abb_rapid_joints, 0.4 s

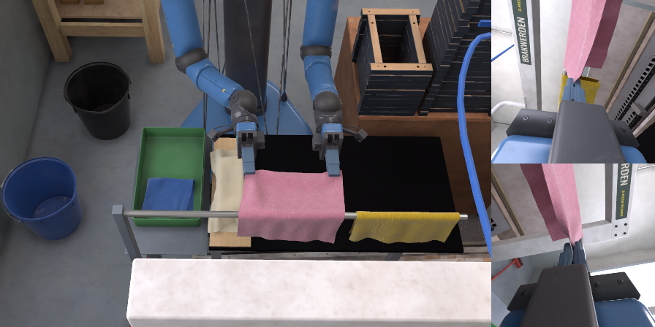R joints -33 6 110 -54 -36 -43, 620 3 315, 100 7 5, -5 0 100, 7. L joints 0 -3 120 0 -25 -90, 622 214 314, 100 0 4, 4 0 -100, 2. Torso joints 530. Base. Camera 1361 -18 1542, -53 1 -85, 0 100 1
T_ROB_R: MoveAbsJ [-32.6,6.2,110.0,-54.3,-36.2,-43.3], vmax, fine, tool0;
T_ROB_R: g_MoveTo 7.1;
T_ROB_L: MoveAbsJ [-0.1,-2.6,120.3,0.3,-25.1,-90.4], vmax, fine, tool0;
T_ROB_L: g_MoveTo 1.9;
Set_torso [529.6];
Set_base [0.0,0.0,0.0];

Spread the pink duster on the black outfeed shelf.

T_ROB_R: MoveAbsJ [-35.2,5.9,119.8,-41.0,-51.5,-57.5], vmax, fine, tool0;
T_ROB_L: MoveAbsJ [-0.2,-3.5,130.7,0.1,-44.0,-89.8], vmax, fine, tool0;
T_ROB_L: g_MoveTo 0.0;
Set_base [0.2,0.0,0.0];
